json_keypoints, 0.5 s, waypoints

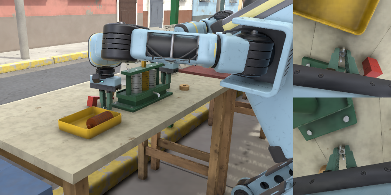R 548 -192 819, 0 0 -100, 99 -16 0, 16. L 592 205 819, 0 0 -100, 100 7 0, 16. Base. Camera -99 1039 1201, 50 -81 -30, -85 -53 1
{"right": {"points": [548.2, -192.0, 939.3, 530.0, -189.3, 819.4, 565.4, -194.9, 819.2]}, "left": {"points": [591.7, 204.8, 939.3, 609.4, 206.6, 819.2, 573.7, 204.0, 819.3]}, "base": [0.0, 0.0, 0.000]}

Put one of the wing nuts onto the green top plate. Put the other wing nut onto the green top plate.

{"right": {"points": [547.0, -151.2, 1078.8, 533.2, -149.6, 958.8, 561.0, -152.2, 958.8]}, "left": {"points": [576.3, 166.0, 1078.1, 590.2, 165.5, 958.1, 562.5, 165.6, 958.1]}}
